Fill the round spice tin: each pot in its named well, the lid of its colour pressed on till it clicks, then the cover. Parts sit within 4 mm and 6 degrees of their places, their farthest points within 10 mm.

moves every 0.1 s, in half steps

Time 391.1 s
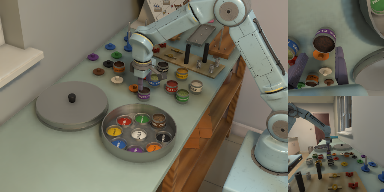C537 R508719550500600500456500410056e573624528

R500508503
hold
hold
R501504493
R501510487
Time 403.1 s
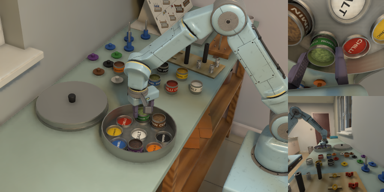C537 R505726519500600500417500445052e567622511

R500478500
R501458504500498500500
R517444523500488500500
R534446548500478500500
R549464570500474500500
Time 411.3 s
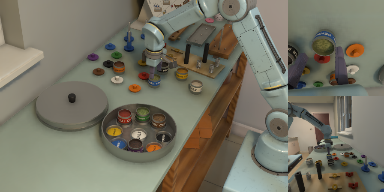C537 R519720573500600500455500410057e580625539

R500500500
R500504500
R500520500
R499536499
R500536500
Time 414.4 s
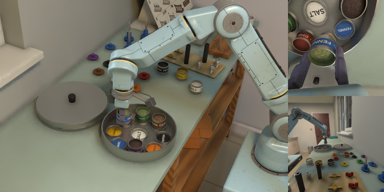C537 R493709490500600500487500401047e565623505

R480524441
R489528472
R497520492
R500508497
hold
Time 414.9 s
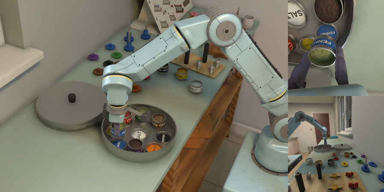C537 R490714482500600500489500401047e561626501

hold
R501520501
R501540501
R500546500
R500538500
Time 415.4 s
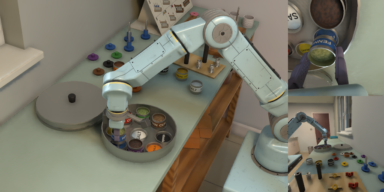C537 R490721482500600500489500401047e558629501

R501528501
R501522501
R500512500
R500506500500500500510
R500500500500500500505
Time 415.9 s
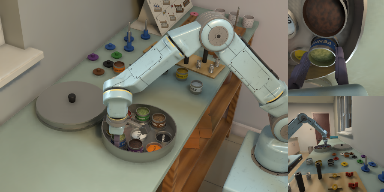C537 R490726482500600500489500401047e556631501

R500500500
hold
hold
hold
R500476500
R504452501
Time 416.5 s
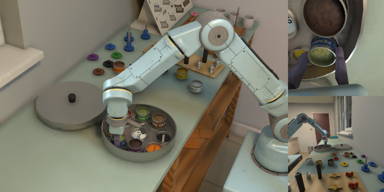C537 R490724482500600500489500401052e557630501

R523442526500504500500
R545448554500508500500
R563466575500510500500
R570488582500510500504e559462540
R570500585500510500500
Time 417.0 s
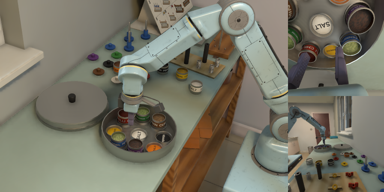C537 R503713496500600500482500402054e571619507

R572500587500510500500
R575500587500510500500
R573500588501510499500
R573498588501510499500
R570500585499510499500
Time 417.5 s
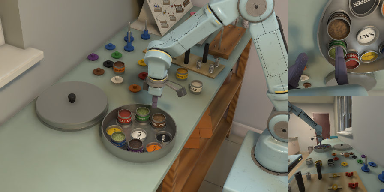C537 R522713520500600501473501404056e586612514

R573500588500510500500
R572500587500512500500
R573498585500510500500
R573500588500510500500
R573500588501510499500
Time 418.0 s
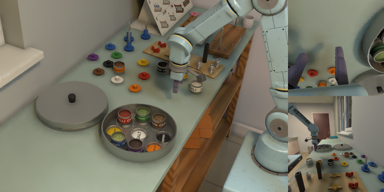C537 R542713544499600500463500407056e598608519

R572502587501510499500
R569506584500510500500
R566514578500510500500
R545526554
R524534527
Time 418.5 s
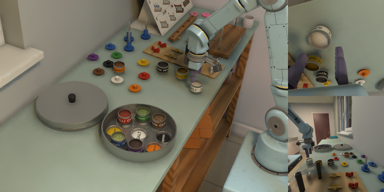C537 R559717565500600500456500410056e604609526

R508522509
R501508501
hold
hold
R503504497
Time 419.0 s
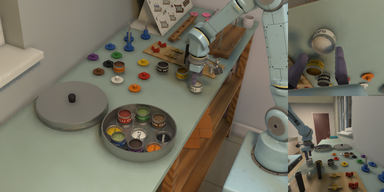C537 R560720566500600500456500410056e603610528

R504510493
R503522494
R501530499
R500528503
R501522504500502500484
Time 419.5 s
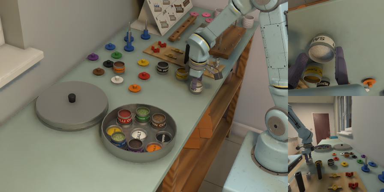C537 R561725565500600500456500410056e601612531

hold
R501504501500500500500
hold
hold
hold
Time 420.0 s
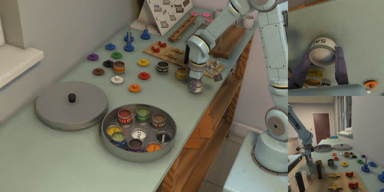C537 R561727566500600500456500410047e600612532

R500500500500500500492
hold
hold
R500478500
R499452499
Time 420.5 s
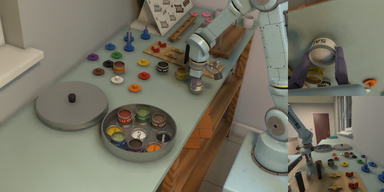C537 R561724566500600500456500410046e601612531

R490424487
R476416473
R456436447
R441466426
R432488415
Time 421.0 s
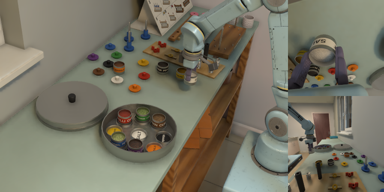C537 R551708553500600501456501410046e605606518

R432496415
R430502415
R430502415
R430500415e465508493
R430500415
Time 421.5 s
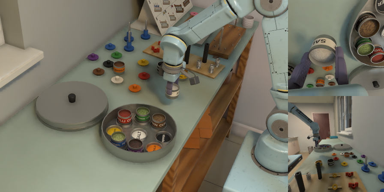C537 R532708529500600501456500410046e596608514

R431500413
R430500412
R431500416
R432502415
R434504416
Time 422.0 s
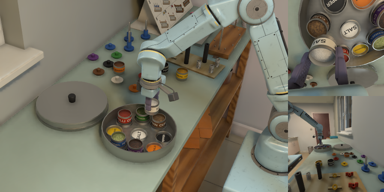C537 R513708505500600500455500410046e583612510

R438510423
R456524447
R479530473
R492522491500500500500
hold
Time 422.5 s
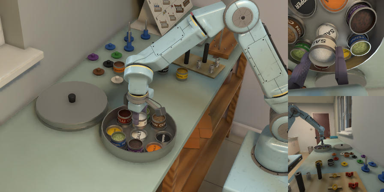C537 R505714495500600500456500410046e573618506

hold
R501498501
hold
hold
R500520500
R499542501
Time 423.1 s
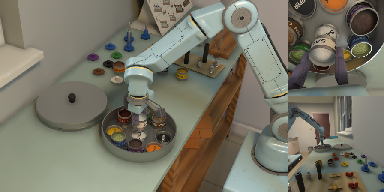C537 R505717495500600500455500410046e572618506

R499548501
R501540501
R501528499
R500520500
R500512500
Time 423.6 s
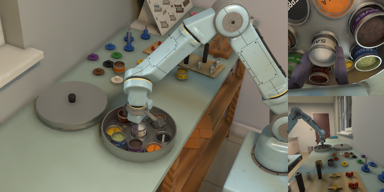C537 R505725496500600500456500410046e567622507

R500506500500500500510
R501502499500500500506
R501500499
hold
hold
hold
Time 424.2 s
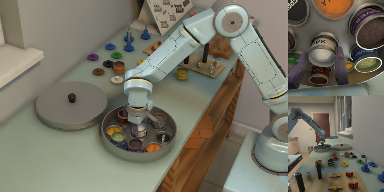C537 R505726495500600500456500410052e567622507

R499478499
R500456503
R513444527
R527446555
R536464579
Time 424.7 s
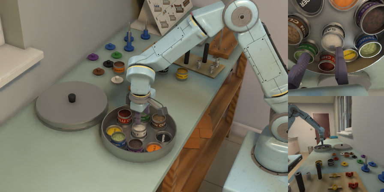C537 R508715501500600500456500410052e574617508

R542488591500500500504
R545500596
R548500596e535492541
R545500594
R545502596
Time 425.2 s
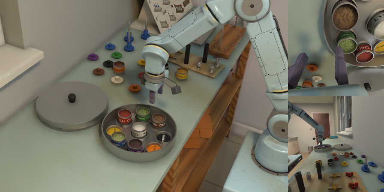C537 R520714527500600500456500410056e585614518

R546500595
R546500598
R545500596
R543500595
R545500596
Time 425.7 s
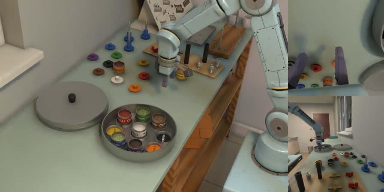C537 R532714553500600500456500410056e592613527

R546500598
R546500595
R545502596
R543508592
R541516584
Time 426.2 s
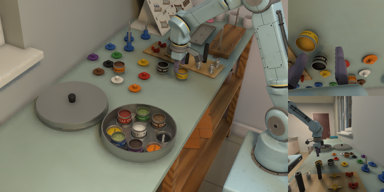C537 R544714579500600500456500410056e596616538

R528526557
R511532528
R503522508
hold
hold
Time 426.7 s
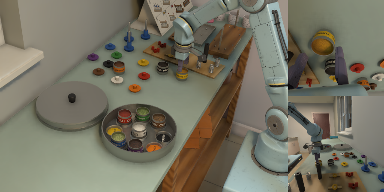C537 R548720588500600500456500410056e596619544

hold
R500518500
R501536499
R501536501
R501522501500500500484
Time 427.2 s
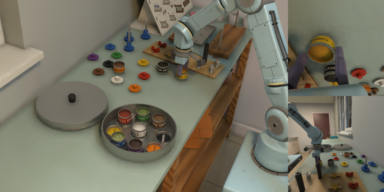C537 R548725588500600500456501410056e595621546

R503512503
hold
hold
hold
hold
R499500501500500500490
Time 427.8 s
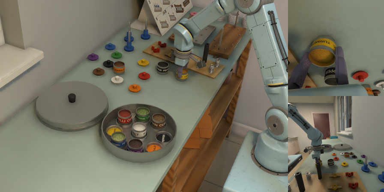C537 R548727588500600500456500410047e594622547

hold
hold
hold
R500478500
R499452499
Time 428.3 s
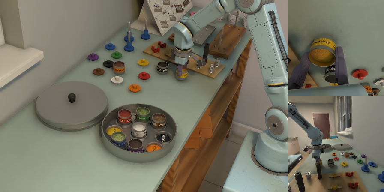C537 R548724588500600500456500410047e595622546

R493426487
R480416472
R462436448e507476459
R447466426
R438488418
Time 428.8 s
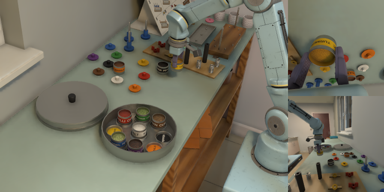C537 R539708575500600501455501410047e597615536

R435496412
R437500413
R437500413
R437500411
R438500412
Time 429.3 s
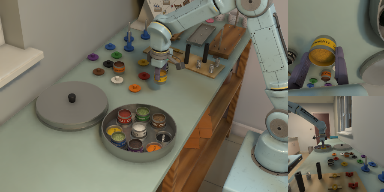C537 R522708551500600500456501410047e588615527

R437500413
R437500416
R438500415
R437500411
R437500411
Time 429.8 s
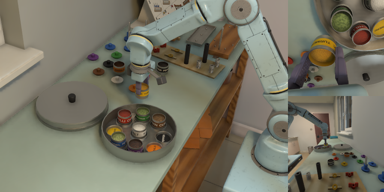C537 R505708527500600500456501410047e577618519

R437500413
R437500413
R437502413
R440506416e451530473
R444512423
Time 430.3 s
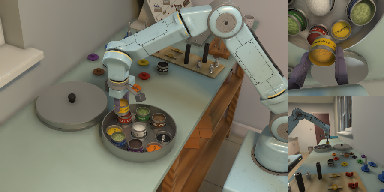C537 R488709503500600500455500410047e564625511

R463524449
R480530474
R493520493
hold
hold
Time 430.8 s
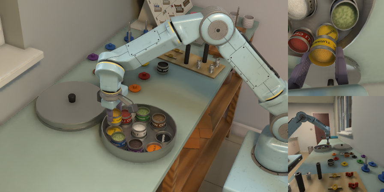C537 R484714498500600500455500410047e558629508

hold
R500522500
R500542500
R500548500
R501538499
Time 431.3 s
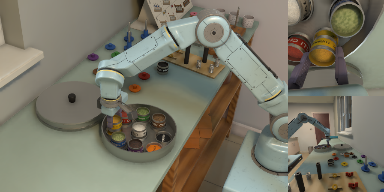C537 R484722498500600500455500410047e556632508

R500528500
R500520500
R500512500
R500506500500500500510
R500502500500500500505
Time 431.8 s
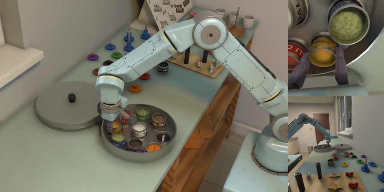C537 R484726498500600500456500410049e554634508

hold
hold
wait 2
R499476499
R501452504
R514442531
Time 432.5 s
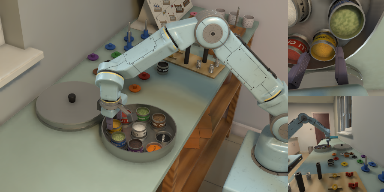C537 R484721498500600500456500410052e556632508

R528448565
R539468588
R546488598500500500505
R546500603
R546500603
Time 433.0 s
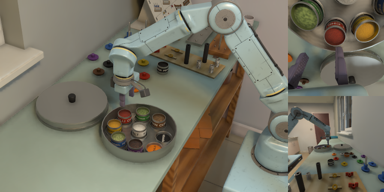C537 R494714521500600500455500410057e567625518

R546500603
R546500603e534494548
R546500606e534498551
R546500606
R546500601
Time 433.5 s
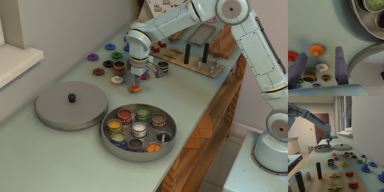C537 R507714550500600500455500410057e576623531

R545500602
R546500603
R545500602
R548500605
R545502602
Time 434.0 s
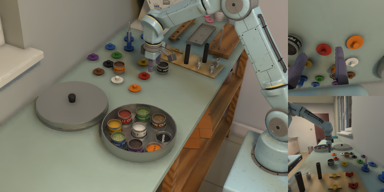C537 R519714578500600500455500410057e583625542

R543508601
R541514592
R529526564
R515532533
R504524510
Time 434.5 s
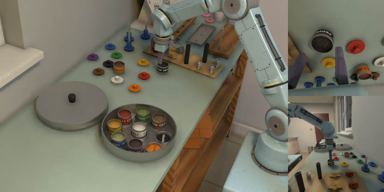C537 R528719598500600500456500410057e585631553

hold
hold
R499500499
hold
hold
R501518499
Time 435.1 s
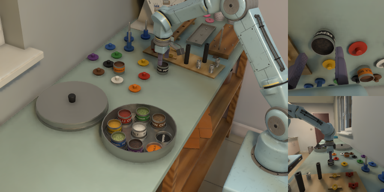C537 R528720598500600500455500410057e585631553

R503536497
R503536500
R501524501500500500484
R501512504
hold
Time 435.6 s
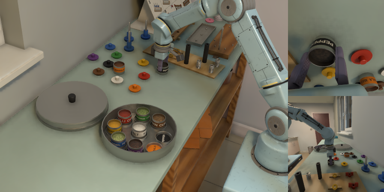C537 R529727598500600500456500410047e584634555

hold
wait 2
R500500500500500500490
hold
hold
R500478500
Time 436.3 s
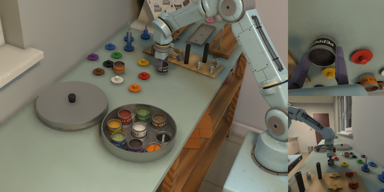C537 R529727598500600500455500410047e584634555

R500454497
R500430486
R499418470e524462468
R499432442
R499462417
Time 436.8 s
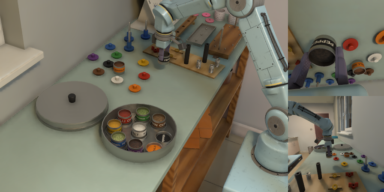C537 R529710591500600500455500410047e589625547

R495484401
R496494397
R498500395
R498500395
R496500397
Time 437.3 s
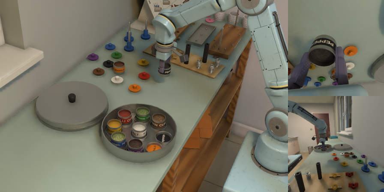C537 R528708564500600500455500410047e591616532

R496500394
R496500397
R496498397
R496498397
R498498395
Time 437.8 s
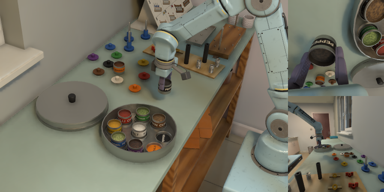C537 R527708535500600500456500410047e592611519

R498500395
R496500397
R496500394
R496500397
R498506401
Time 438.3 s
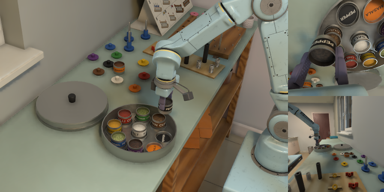C537 R527708507500600500455500410047e592608508

R496514411
R499524439
R500528469
R500520492
hold
